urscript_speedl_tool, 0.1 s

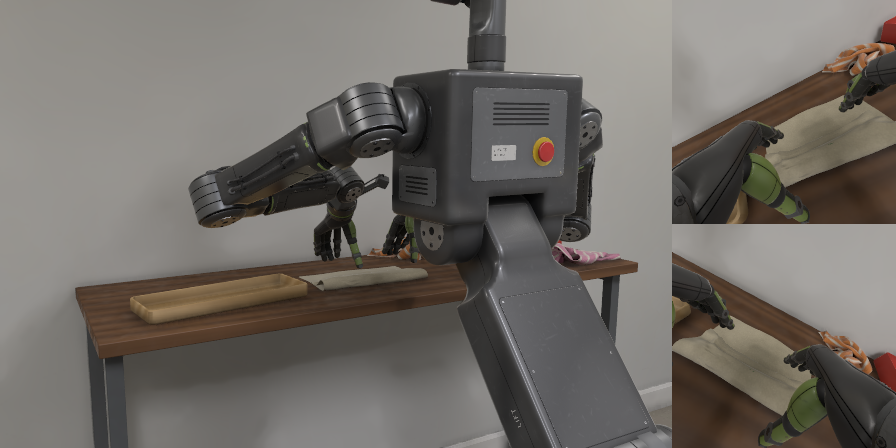R 153 307 1487, -21 97 -12, -47 0 88, 96, tips 15 -12 123, 21 104 125, 4 106 125, -13 107 122, -27 102 104. L 23 306 1426, 21 97 11, 47 0 -88, 96, tips 15 12 123, 21 -105 124, 4 -106 126, -12 -107 122, -28 -104 102. Base. Camera 376, 0 16 99, 100 0 0

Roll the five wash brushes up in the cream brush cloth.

speedl(in_tool([-0.006, 0.022, 0.029, 0.00, 0.00, 0.00]), a=5) # right
rq_move(34) # right
set_thumb([0.000, 0.056, 0.010]) # right
set_index([0.000, -0.068, 0.008]) # right
set_middle([0.000, -0.061, 0.000]) # right
set_ring([0.000, -0.060, 0.000]) # right
set_little([0.003, -0.058, 0.029]) # right
speedl(in_tool([-0.004, -0.019, 0.030, 0.00, 0.00, 0.00]), a=5) # left
rq_move(28) # left
set_thumb([0.000, -0.055, 0.004]) # left
set_index([0.000, 0.061, 0.004]) # left
set_middle([0.000, 0.061, -0.005]) # left
set_ring([0.000, 0.060, 0.000]) # left
set_little([0.005, 0.047, 0.025]) # left
set_base([0.000, 0.000, 0.00])
